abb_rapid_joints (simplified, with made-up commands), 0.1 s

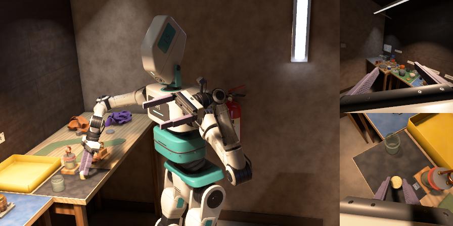R joints 68 54 -79 120 -124 80 64, 482 -214 39, 38 1 -92, 4 -100 0, 43. L joints 13 60 65 143 -100 89 41, 369 397 478, 100 -6 -7, -3 -96 29, 128. Torso joints 387. Base. Camera 954 1556 921, -46 -83 -32, -86 50 -6
T_ROB_R: MoveAbsJ [68.5,54.0,-79.0,119.6,-124.2,80.1,63.6], v10, fine, tool0;
T_ROB_R: g_MoveTo 42.9;
T_ROB_L: MoveAbsJ [12.9,60.4,64.7,142.7,-100.4,88.9,41.4], v10, fine, tool0;
T_ROB_L: g_MoveTo 128.0;
Set_torso [387.0];
Set_base [0.0,0.0,0.0];

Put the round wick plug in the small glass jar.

T_ROB_R: MoveAbsJ [69.6,53.8,-78.1,119.0,-121.9,80.8,62.1], v50, fine, tool0;
T_ROB_R: g_MoveTo 40.8;
